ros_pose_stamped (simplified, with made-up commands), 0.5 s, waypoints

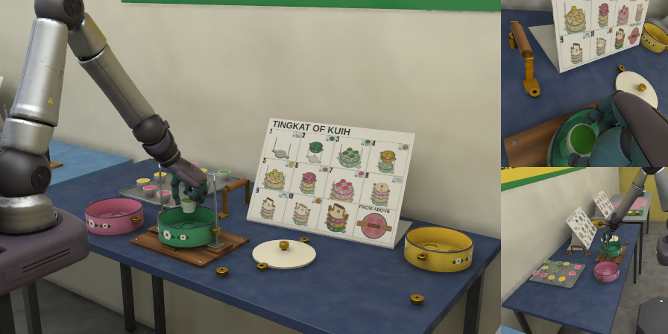R 503 -37 98, 7 24 -97, 63 -76 -14, 23, tips 15 21 124, 15 73 125, 6 45 63, -10 43 56, -22 42 51. Base. Camera -591 -1074 659, 76 58 -30, 60 -80 -1
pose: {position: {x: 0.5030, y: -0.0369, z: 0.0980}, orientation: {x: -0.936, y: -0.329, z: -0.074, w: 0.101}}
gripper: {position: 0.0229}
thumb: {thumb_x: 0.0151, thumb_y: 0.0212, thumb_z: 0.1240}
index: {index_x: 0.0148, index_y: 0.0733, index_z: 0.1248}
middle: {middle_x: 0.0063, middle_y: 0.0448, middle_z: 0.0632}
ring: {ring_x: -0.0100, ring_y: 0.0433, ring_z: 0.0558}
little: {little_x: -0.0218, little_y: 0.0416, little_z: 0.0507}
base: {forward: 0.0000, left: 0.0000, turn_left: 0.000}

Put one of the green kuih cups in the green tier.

pose: {position: {x: 0.5025, y: -0.0364, z: 0.0770}, orientation: {x: -0.936, y: -0.329, z: -0.074, w: 0.100}}
gripper: {position: 0.0078}
thumb: {thumb_x: 0.0152, thumb_y: 0.0312, thumb_z: 0.1223}
index: {index_x: 0.0160, index_y: 0.0633, index_z: 0.1231}
middle: {middle_x: 0.0063, middle_y: 0.0448, middle_z: 0.0631}
ring: {ring_x: -0.0101, ring_y: 0.0436, ring_z: 0.0556}
little: {little_x: -0.0213, little_y: 0.0412, little_z: 0.0511}
base: {forward: -0.0001, left: -0.0001, turn_left: 0.000}
